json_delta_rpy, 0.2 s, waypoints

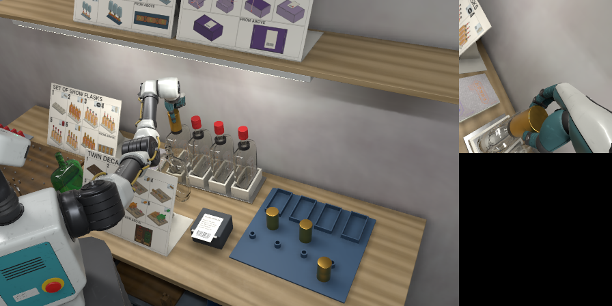R 653 -518 297, 1 0 -100, 95 -30 1, 37, tips 15 19 124, 24 71 125, 6 71 124, -10 43 56, -22 41 51. Base. Camera -814 -246 1328, 72 -24 -65, -38 -92 -8

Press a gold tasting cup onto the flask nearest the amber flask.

{"arm": {"position": {"x": -1.0, "y": -0.5, "z": 0.3}, "rotation": {"roll": 0.2, "pitch": 0.6, "yaw": 0.0}, "grip": 0.24, "thumb": {"thumb_x": 3.3, "thumb_y": 38.8, "thumb_z": -13.5}, "index": {"index_x": -2.5, "index_y": -17.6, "index_z": -4.8}, "middle": {"middle_x": -0.4, "middle_y": -18.7, "middle_z": -6.4}, "ring": {"ring_x": -0.3, "ring_y": -0.5, "ring_z": 0.2}, "little": {"little_x": 0.4, "little_y": 0.0, "little_z": 0.1}}, "base": {"forward": -0.1, "left": -0.1, "turn_left": 0.0}}
